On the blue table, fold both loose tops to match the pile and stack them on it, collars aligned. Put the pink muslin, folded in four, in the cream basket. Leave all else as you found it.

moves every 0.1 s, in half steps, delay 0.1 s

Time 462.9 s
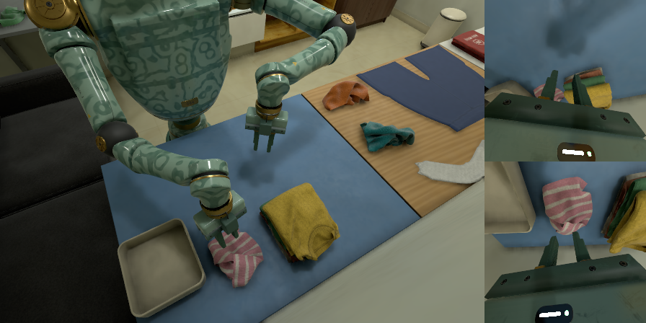C556 R493655295514595472575509566029e423616344 L518646360498598480599499486029e569588423

R502512508485476519497
R502512508485476519500
R503512506484476521500
R504514505484474521500
R504514505486474522500
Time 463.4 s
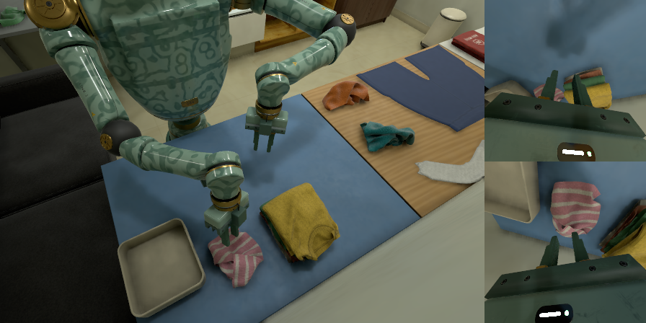C556 R494659296504592460555531578026e425616346 L518646360498598480599499486029e569588423

R501514503487476520500
R502516501485476519497
R502516501483476518500
R502516501480476519500
R501516498478476515500
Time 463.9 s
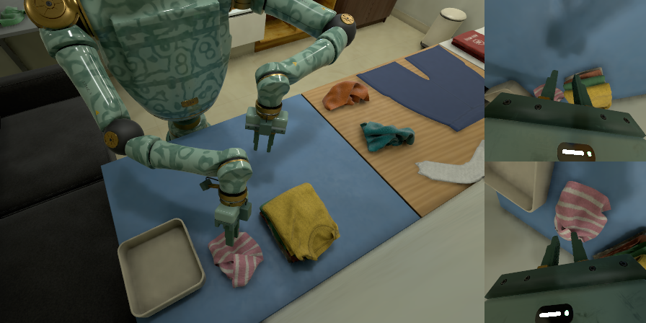C556 R495663296499585447529551581023e426617347 L518646360498598480599499486029e569588423

R502516497475478511500
R503516495474478511500
R505516496474478511500
R503516495474480511500
R503518495474480511497
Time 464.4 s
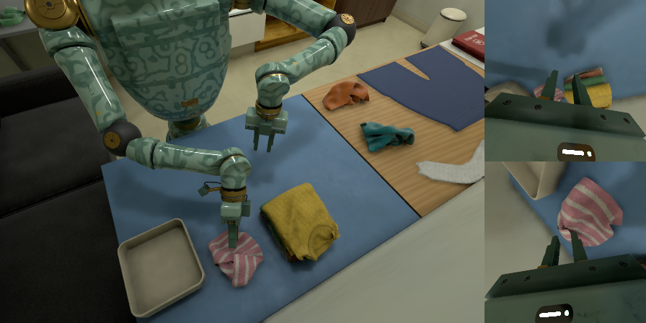C556 R496668295503570429507571570023e423619347 L518646360498598480599499486029e569588423

R503518495475480509500
R505514496480482507500
R504510497486488504500
R501506498492492502500
R500504500496496503500
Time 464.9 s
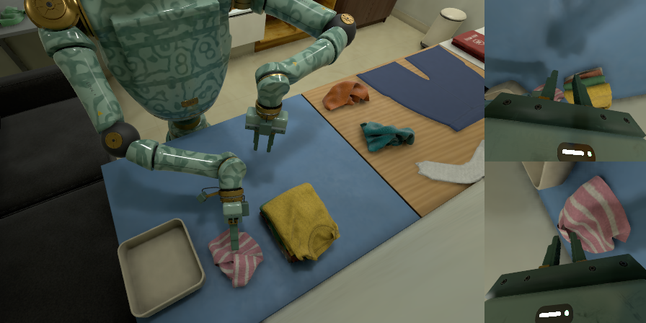C556 R497671294510558419494582558020e422621347 L518646360498598480599499486029e569588423

hold
R499498502
hold
hold
R499500497
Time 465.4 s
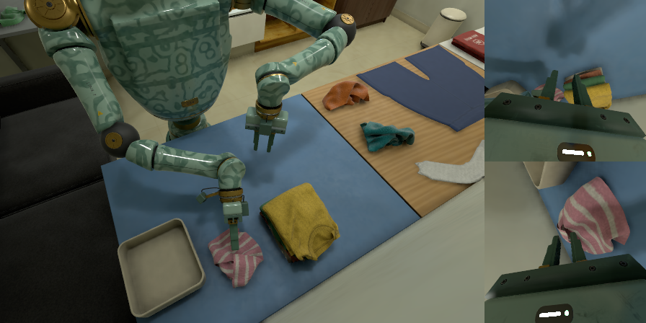C556 R497671294510558419493582557020e422621347 L518646360498598480599499486029e569588423

R500502496
R502504492
R501506489
R503506486498502499500
R504508484
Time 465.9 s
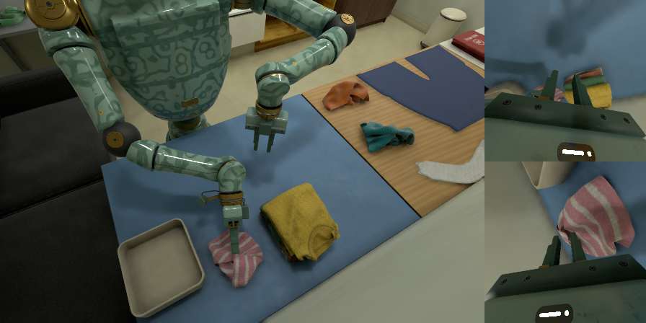C556 R497673291509557419493582557020e424620348 L518646360498598480599499486029e569588423

R505510482
R503510483
R503508486
R501506487
R501504489
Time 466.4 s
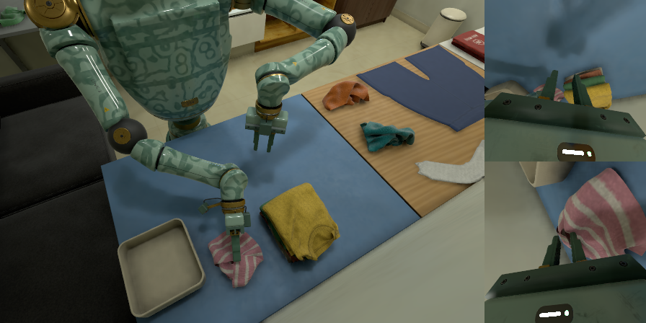C556 R498676287509557418494582557020e427618349 L518646360498598480599499486029e569588423

R503502495
R501500498
hold
hold
R498498499500500500493
R499498497500500500490
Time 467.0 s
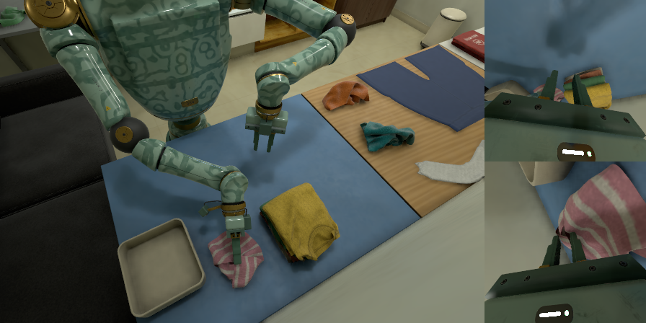C556 R498676286509557418494582557019e428618349 L518646360498598480599499486029e569588423

R500496496500500500496
R502496497500500500495
hold
R499498497
hold
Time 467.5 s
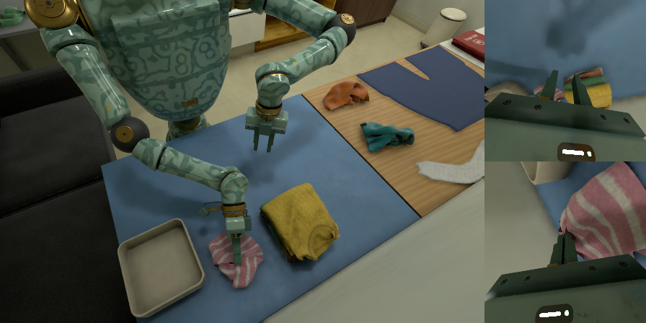C556 R499676285509557418494582557002e429617349 L518646360498598480599499486029e569588423

hold
hold
R499494502501498498500 L498500499
R498486499505496496500 L498500495
R495476497510492494500e463490468 L495502488
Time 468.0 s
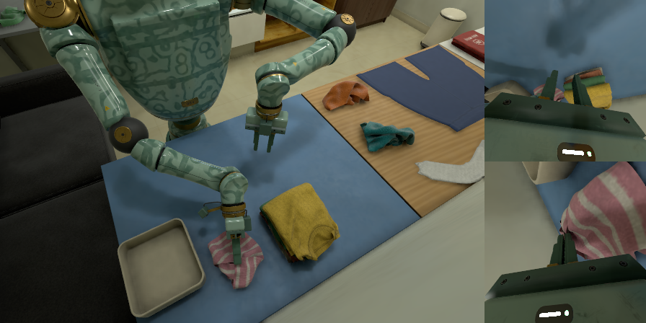C556 R498674285511558419494581558002e427617347 L517647360498598480599499486029e568589423

R494466494512488491500e452486459 L494504483
R492462493515486490500e445484458 L489506478499500502500
R490464492515486490500 L486508472
R490466492514486492500 L484510464499498502500
R490470490514488492500 L478512458497496501500
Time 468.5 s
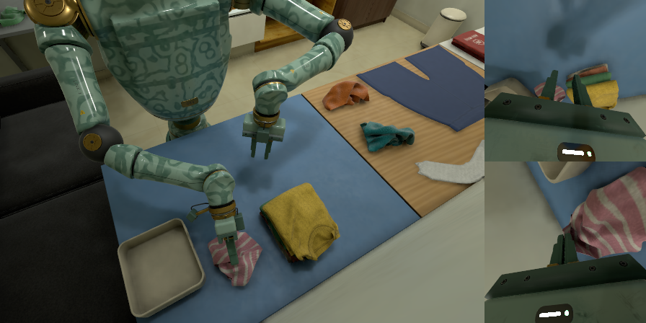C556 R496666283525566429493574567002e414613337 L515649353497598479599501486029e565590417

R488474489514488492500 L475512454496496503500
R487478490513488493500 L473512453
R489478491513488493500 L473514450498498503500
R489480491513488493500 L474516449496498503500
R488484493513486493500 L474516451496498503500
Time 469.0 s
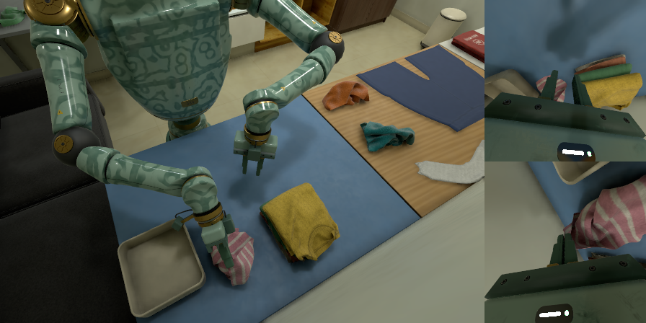C556 R493660281537572441490566574002e404609332 L508653340495597478599503489029e557594407

R488484493513488493500 L475518454496496503500
R488486493510490494500 L479522456
R488486493509490496500 L482524458497498501497
R488488493509492496500 L486526460497498501497
R488488493509492496500 L486530460495498502500
